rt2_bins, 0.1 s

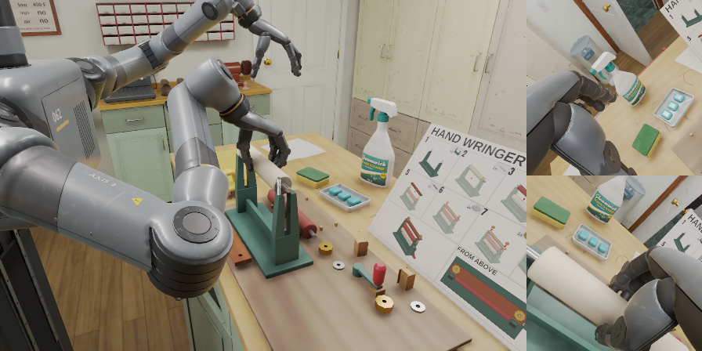R 486 30 202, 0 -1 -100, 97 24 0, 35, tips 17 21 124, 26 72 124, 6 72 125, -15 72 121. L 569 252 367, 0 0 -100, -100 0 0, 96, tips 17 13 122, 29 -106 123, 6 -107 125, -18 -107 121. Base. Camera 365 -676 503, 16 89 -42, 98 -18 -2

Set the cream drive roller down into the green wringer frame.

0 128 128 128 128 128 128 202 128 128 128 128 128 128 128 128 128 128 128 128 128 128 128 128 128 128 0 128 128 128 128 128 128 128 128 128 128 128 128 128 128 128
